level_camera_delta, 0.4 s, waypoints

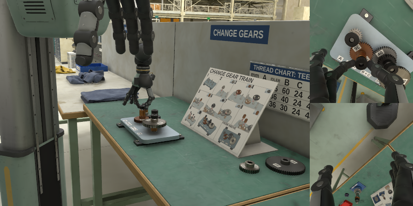R -54 28 403, 0 100 0, 31 0 95, 126, tips 0 -75 145, 23 74 147, 0 74 147, -23 74 147. L -50 343 1294, -1 100 0, 83 1 -56, 23, tips 0 21 145, 23 -80 144, 0 -20 146, -23 -85 142. Base. Camera 450, 0 25 97, 100 -2 0

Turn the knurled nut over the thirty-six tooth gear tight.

R500500501500500500500 L500500501500559499499t500501500i500500499m500500500r500500500 B500500500
